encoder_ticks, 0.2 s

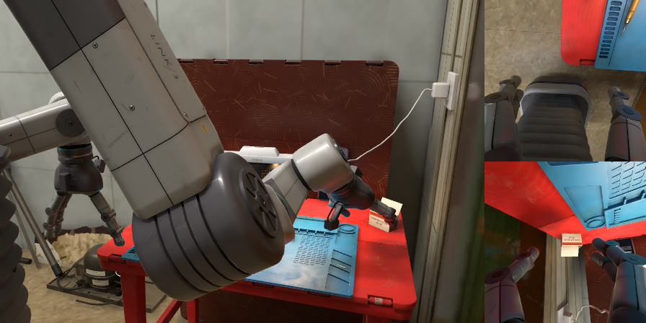R joints 10 31 -2 91 -5 -41 -42, 633 -576 72, 67 -36 -64, 47 88 -1, 81, tips 0 -50 146, 12 48 147, -12 49 146. L joints 18 -6 -52 101 -4 -106 141, 411 -51 60, -1 0 -100, 0 -100 0, 126, tips 0 75 145, 12 -74 147, -12 -74 147. Torso joints 119. Camera -197 -550 419, 92 27 -28, 28 -96 0
2157,2398,2030,3079,1990,1578,1570,81,0,-50,146,12,48,147,-12,49,146,2252,1979,1453,3193,2008,845,3658,126,0,75,145,12,-74,147,-12,-74,147,119

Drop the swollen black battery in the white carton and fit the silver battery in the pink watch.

2075,2406,2070,3168,1996,1559,1574,82,0,-50,146,12,49,147,-12,49,146,2253,1979,1453,3193,2008,844,3658,126,0,75,145,12,-74,147,-12,-74,147,119
